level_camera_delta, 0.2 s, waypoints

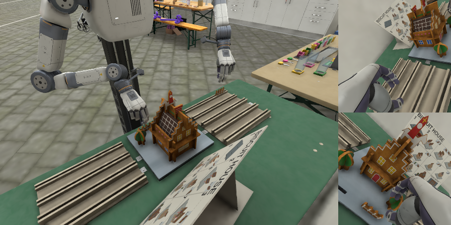R -144 510 594, 1 100 -4, 67 -3 -74, 32, tips 15 23 124, 23 70 126, 7 70 126, -10 40 64, -22 40 58. L 247 440 819, -4 99 -10, -6 10 99, 31, tips 15 -24 124, 24 -70 125, 7 -70 125, -10 -40 66, -21 -39 60. Base. Camera 618, -2 63 78, 100 4 0

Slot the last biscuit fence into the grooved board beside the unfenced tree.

R492474473500482497501t500500500i500501500m500500500r500500502l500500500 L513526530504482499501t500500500i500499500r500500499l499500500 B500500500
